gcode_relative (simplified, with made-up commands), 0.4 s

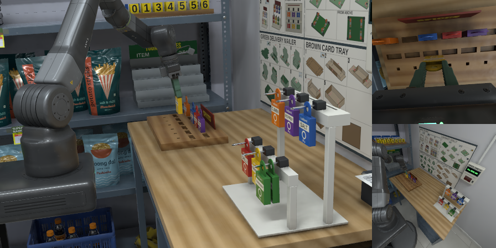R 509 448 152, 18 1 -98, -1 -100 -1, 31. Base. Camera 200 -1248 504, 19 95 -27, 98 -21 -6

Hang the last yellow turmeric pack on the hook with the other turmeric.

G91 G1 X-8.5 Y-94.8 Z8.7 A0.0 B0.0 C0.0 S0.0
